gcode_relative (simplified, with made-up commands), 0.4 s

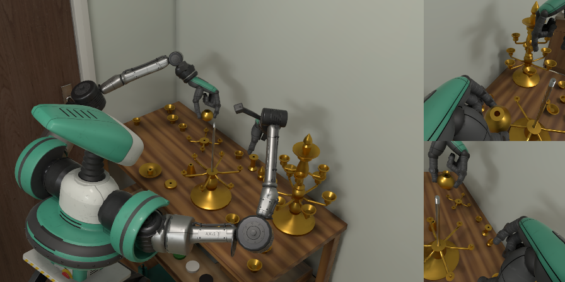R 517 -270 308, -9 24 -97, 92 40 1, 38, tips 15 11 125, 15 83 125, 6 44 74, -10 40 66, -21 39 60. L 577 -51 291, -37 -33 -87, -67 74 0, 24, tips 15 -18 124, 14 -69 125, 6 -45 62, -10 -43 56, -22 -42 51. Base. Camera -659 -928 1336, 65 45 -61, 59 -81 4

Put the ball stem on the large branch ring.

T1 G91 G1 X0.0 Y0.0 Z0.0 A0.0 B0.0 C0.0 S37.4
T2 G91 G1 X-29.5 Y-54.8 Z51.2 A0.1 B0.1 C2.9 S9.1
